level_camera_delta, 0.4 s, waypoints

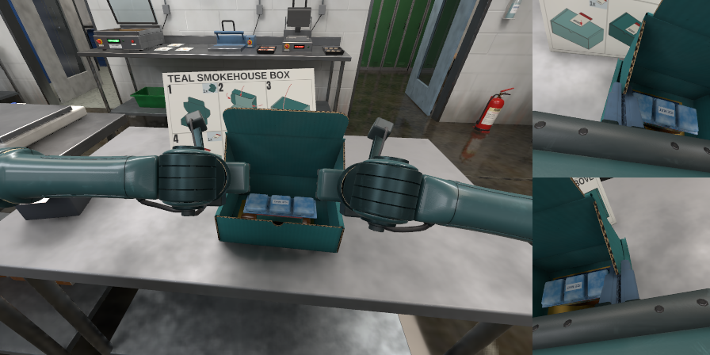R 143 282 371, 8 58 81, 99 1 -11, 3. L -79 281 395, 5 58 81, 100 -2 -5, 2. Base. Head 5 36. Camera 412, 0 58 81, 100 0 0

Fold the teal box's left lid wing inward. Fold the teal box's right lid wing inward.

R500516491516500500498 L498518492516499500498 B500500500
